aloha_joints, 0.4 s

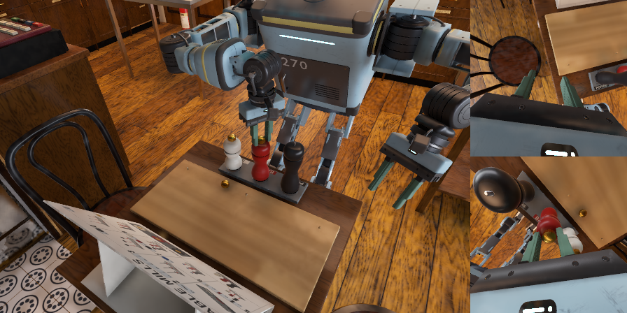R joints 114 14 -83 101 87 -97 28, 444 2 927, 0 0 -100, 85 -52 0, 31. L joints 119 77 -89 121 -98 64 -160, 503 337 945, 43 -21 -88, -43 -90 0, 50. Torso joints 388. Base. Camera 1007 301 1430, -61 -43 -66, -54 84 -5
[2.070, 1.348, -1.547, 2.108, -1.718, 1.120, -2.796, 0.46, 1.998, 0.240, -1.447, 1.764, 1.524, -1.685, 0.493, 0.28, 0.388, 0.000, 0.000, 0.000]

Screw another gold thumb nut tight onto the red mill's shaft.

[2.069, 1.348, -1.548, 2.108, -1.719, 1.119, -2.796, 0.46, 2.009, 0.240, -1.459, 1.767, 1.528, -1.678, -0.400, 0.28, 0.389, 0.000, 0.000, 0.000]
